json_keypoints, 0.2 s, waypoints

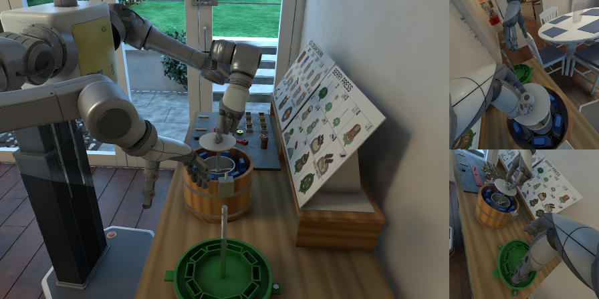R 461 -409 1056, 0 0 -100, 68 73 0, 104, tips 9 -10 133, 25 112 135, 6 113 135, -11 113 131. L 513 -119 1039, -26 -2 -97, -9 100 0, 14, tips 15 -30 134, 17 -72 135, 7 -48 67, -11 -47 60. Base. Camera 637 -931 1463, -11 86 -50, 99 14 2
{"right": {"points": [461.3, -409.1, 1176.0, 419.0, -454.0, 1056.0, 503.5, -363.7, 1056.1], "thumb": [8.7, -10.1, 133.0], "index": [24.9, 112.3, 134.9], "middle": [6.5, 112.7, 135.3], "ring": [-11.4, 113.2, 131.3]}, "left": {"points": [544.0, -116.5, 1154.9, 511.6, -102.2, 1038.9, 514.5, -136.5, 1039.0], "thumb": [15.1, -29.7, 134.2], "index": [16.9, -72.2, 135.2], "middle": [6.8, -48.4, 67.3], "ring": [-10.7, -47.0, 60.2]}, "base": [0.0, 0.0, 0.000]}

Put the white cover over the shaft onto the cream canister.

{"right": {"points": [461.5, -408.8, 1176.1, 419.2, -453.8, 1056.0, 503.7, -363.5, 1056.1], "thumb": [8.8, -9.9, 133.1], "index": [24.9, 112.2, 134.9], "middle": [6.5, 112.7, 135.4], "ring": [-11.4, 113.0, 131.4]}, "left": {"points": [545.6, -114.5, 1151.9, 513.9, -107.4, 1036.0, 515.6, -127.3, 1036.0], "thumb": [13.3, -39.4, 132.0], "index": [18.1, -63.9, 133.1], "middle": [6.8, -48.5, 67.7], "ring": [-10.6, -46.3, 60.5]}, "base": [0.1, -0.2, 0.000]}
